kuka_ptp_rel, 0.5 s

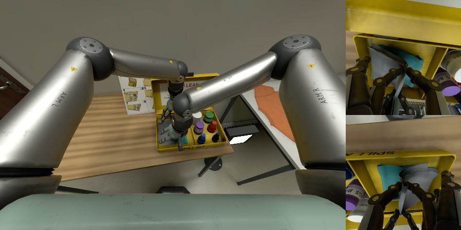R joints 103 13 -116 121 -63 -15 96, 430 -17 73, 24 7 -97, -16 99 4, 0, tips 0 -10 146, 23 86 142, 0 9 148, -23 77 145. L joints 103 -1 -121 74 -65 28 -95, 541 -13 84, -14 0 -99, 16 -99 -2, 0, tips 0 14 144, 23 -77 146, 0 -4 146, -23 -89 140. Torso joints 773. Base. Head 0 52. Camera 131 0 642, 61 0 -79, 0 -100 0

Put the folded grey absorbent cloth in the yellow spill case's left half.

R: PTP_REL {A1 -2.77, A2 5.60, A3 -3.78, A4 0.53, A5 3.08, A6 -4.36, A7 -6.21}
R: GRIP(0.0)
L: PTP_REL {A1 -4.42, A2 -7.55, A3 -2.48, A4 -10.13, A5 1.39, A6 1.32, A7 -0.91}
L: GRIP(0.0)
L: SET_index({index_x 0.0, index_y -1.1, index_z -1.1})
